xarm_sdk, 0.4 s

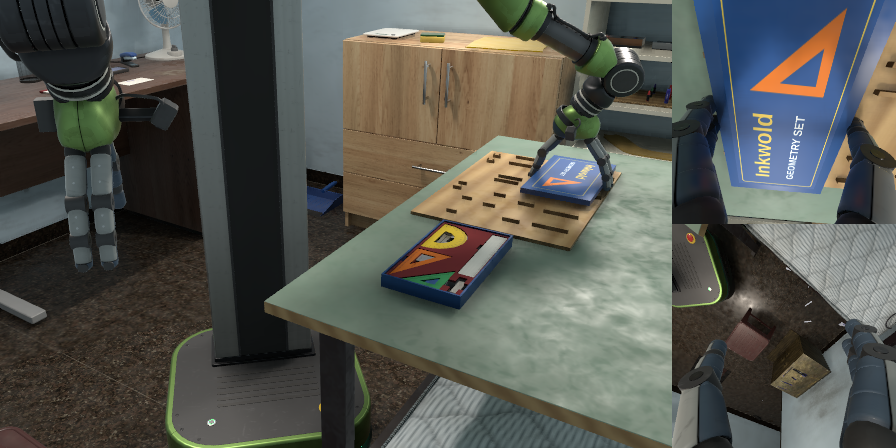R 657 -176 979, 0 0 -100, 100 0 0, 126, tips 0 -75 146, 12 74 147, -12 74 147. L 145 657 783, 3 2 -100, -68 -73 -3, 126, tips 0 78 144, 12 -76 145, -12 -76 145. Base. Camera 1288 -44 1247, -90 16 -41, 18 98 -1
right.set_servo_cartesian([657.5, -176.0, 978.8, -179.8, 0.1, 90.0])
right.set_gripper_position(850)
right.move_thumb(0.0, -74.8, 145.6)
right.move_index(11.5, 73.6, 146.7)
right.move_middle(-11.5, 73.6, 146.7)
left.set_servo_cartesian([145.3, 657.1, 783.2, -178.1, -0.2, -42.9])
left.set_gripper_position(850)
left.move_thumb(0.0, 78.0, 143.5)
left.move_index(11.5, -76.1, 145.1)
left.move_middle(-11.5, -76.0, 145.2)
base.move(0.0, 0.0, 0.0)

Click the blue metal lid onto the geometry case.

right.set_servo_cartesian([657.4, -175.9, 978.8, -179.8, 0.0, 90.0])
left.set_servo_cartesian([145.3, 656.9, 782.7, -178.1, -0.2, -42.9])
left.set_gripper_position(795)
left.move_thumb(0.0, 50.6, 151.1)
left.move_index(11.5, -56.5, 151.1)
left.move_middle(-11.5, -56.1, 150.9)
